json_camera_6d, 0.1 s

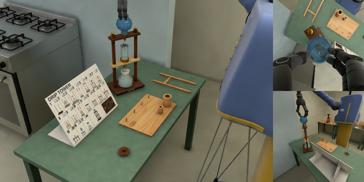R -75 -455 1746, 1 83 56, -7 56 -83, 46, tips 0 -34 176, 15 35 178, -15 34 178. Base. Camera 1136, 0 -82 -57
{"arm": {"position": [-0.075, -0.455, 1.746], "rotation": [0.998, 0.028, -0.065, -0.069, 0.557, -0.828], "gripper": 0.046, "thumb": [0.000, -0.034, 0.176], "index": [0.015, 0.035, 0.178], "middle": [-0.015, 0.034, 0.178]}, "base": [0.000, 0.000, 0.000]}

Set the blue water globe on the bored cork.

{"arm": {"position": [-0.075, -0.451, 1.748], "rotation": [0.998, 0.028, -0.064, -0.069, 0.557, -0.828], "gripper": 0.031, "thumb": [0.000, -0.018, 0.172], "index": [0.015, 0.021, 0.175], "middle": [-0.015, 0.022, 0.175]}, "base": [0.000, 0.000, 0.000]}
